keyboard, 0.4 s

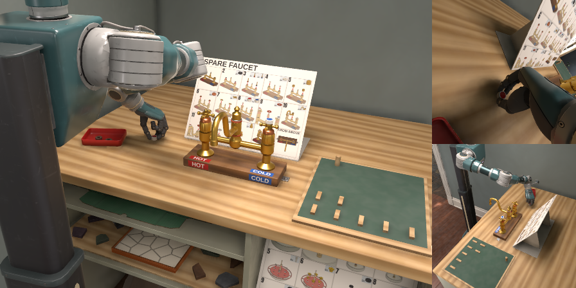R -210 627 1316, 0 100 0, 92 0 38, 13, tips 15 32 124, 24 59 126, 5 61 125, -10 40 59, -21 40 54. Base. Camera 1512, 1 45 89, 100 -2 0

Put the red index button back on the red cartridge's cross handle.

> d6 r42 s5 x13 middle 0 -1 -1 ring 0 1 -1 little -1 1 -3
